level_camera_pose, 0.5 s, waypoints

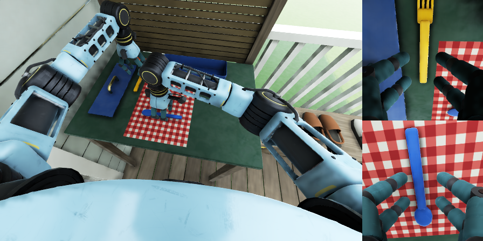R -71 489 302, 0 100 -1, -26 -1 -97, 35, tips 19 -26 131, 19 25 131, -19 25 131, -19 -26 131. L -211 455 512, 0 100 -1, 99 0 -17, 31, tips 19 23 131, 19 -24 131, -19 -23 131, -19 23 131. Base. Head 6 61. Camera 1349, 0 88 47, 100 0 0
R482622325500600499474499403035t500500500i500500500m500500500r500500500 L447614378500600499599500483031t500500500i500500500m500500500r500500500 B500500500 E500500

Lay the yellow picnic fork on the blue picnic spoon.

R499616313499600495426496433036 L447619379500600500598500483031t500500499i500500501m500499501r500500501
